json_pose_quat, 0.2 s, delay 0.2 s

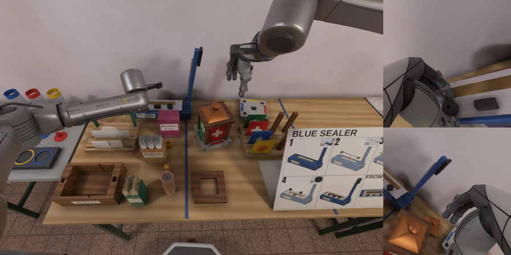R 583 -114 323, 0 0 -100, 98 19 0, 64, tips 12 11 134, 26 91 135, 7 91 136, -11 43 71. L 733 249 82, 0 -2 -100, -91 -42 1, 31, tips 15 -27 134, 25 -75 136, 7 -74 135, -10 -43 71. Base. Head 2 50. Camera 133 4 655, 63 3 -77, 4 -100 0
{"right": {"position": [0.583, -0.114, 0.323], "rotation": [0.000, -0.638, -0.770, -0.002], "gripper": 0.064, "thumb": [0.012, 0.011, 0.134], "index": [0.026, 0.091, 0.135], "middle": [0.007, 0.091, 0.136], "ring": [-0.011, 0.043, 0.071]}, "left": {"position": [0.733, 0.249, 0.082], "rotation": [0.008, 0.843, -0.538, 0.004], "gripper": 0.031, "thumb": [0.015, -0.027, 0.134], "index": [0.025, -0.075, 0.136], "middle": [0.007, -0.074, 0.135], "ring": [-0.010, -0.043, 0.071]}, "base": [0.000, 0.000, 0.000], "head": [0.041, 0.878]}

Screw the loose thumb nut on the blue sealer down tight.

{"right": {"position": [0.583, -0.115, 0.323], "thumb": [0.012, 0.010, 0.134], "ring": [-0.011, 0.043, 0.070]}, "left": {"position": [0.734, 0.249, 0.081], "rotation": [0.000, 0.991, -0.130, -0.001], "index": [0.025, -0.073, 0.135], "middle": [0.007, -0.073, 0.135]}}
